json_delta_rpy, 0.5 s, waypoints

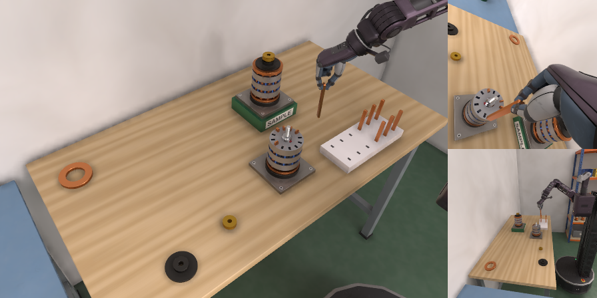R 479 15 327, 2 3 -100, 69 72 3, 0, tips 14 34 104, 16 47 105, 6 38 53, -8 36 47, -18 35 43. Base. Camera 19 681 891, 56 -42 -72, -60 -80 0

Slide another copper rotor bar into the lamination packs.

{"arm": {"position": {"x": 27.3, "y": 85.9, "z": -53.1}, "rotation": {"roll": 0.9, "pitch": -0.6, "yaw": -17.9}, "thumb": {"thumb_x": 3.0, "thumb_y": 13.1, "thumb_z": -5.1}, "index": {"index_x": 0.6, "index_y": -13.2, "index_z": -5.4}, "middle": {"middle_x": 0.0, "middle_y": 0.0, "middle_z": -0.1}, "ring": {"ring_x": -0.1, "ring_y": 0.1, "ring_z": -0.2}, "little": {"little_x": 0.3, "little_y": 0.0, "little_z": 0.0}}, "base": {"forward": -0.1, "left": 0.1, "turn_left": 0.0}}
